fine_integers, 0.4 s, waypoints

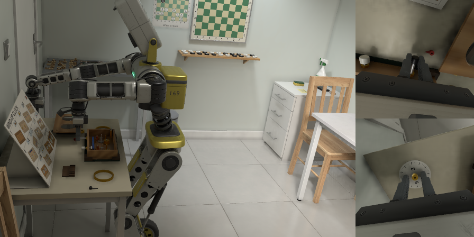R 594 -314 18, 0 0 -100, -100 0 0, 28. L 357 -57 35, 0 0 -100, 1 -100 0, 16. Base. Camera 330 1680 854, -24 -90 -37, -97 21 11
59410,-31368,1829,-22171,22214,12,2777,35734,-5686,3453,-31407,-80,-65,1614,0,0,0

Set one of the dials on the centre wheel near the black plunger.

59385,-31387,1652,-22237,22268,-14,2777,35452,-5700,3451,-31414,-50,7,14,-20,1,0
